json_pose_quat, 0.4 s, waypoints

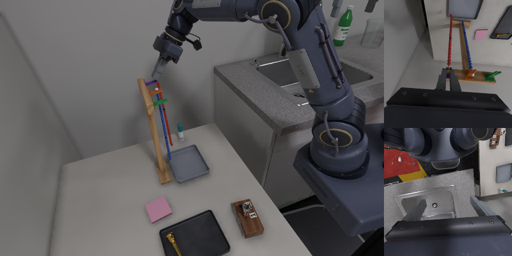R 308 25 538, 0 0 -100, 0 100 0, 110. L 386 638 399, -6 57 -82, -99 -11 0, 8. Camera -294 658 717, 76 -14 -64, -23 -97 -7
{"right": {"position": [0.308, 0.025, 0.538], "rotation": [0.000, 0.000, -1.000, 0.001], "gripper": 0.110}, "left": {"position": [0.386, 0.638, 0.399], "rotation": [0.201, -0.710, 0.637, 0.224], "gripper": 0.008}}

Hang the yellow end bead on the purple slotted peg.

{"right": {"rotation": [0.000, 0.000, -1.000, 0.000]}, "left": {"position": [0.385, 0.652, 0.397], "gripper": 0.006}}
